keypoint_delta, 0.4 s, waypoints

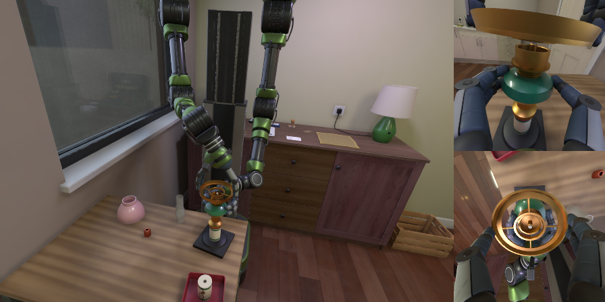R -7 422 629, 1 100 0, -94 1 35, 114, tips 0 -66 146, 12 65 148, -12 65 148. L -7 498 635, -36 1 -93, -93 -3 36, 67, tips 0 42 145, 12 -39 146, -12 -44 146. Base. Camera 1420, 2 41 91, 100 -6 0

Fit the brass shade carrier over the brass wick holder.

R501503502485500504513500494t500510502i500492501m500491502 L500500500514500495487499505t500459488i500530494m500537491 B500500500
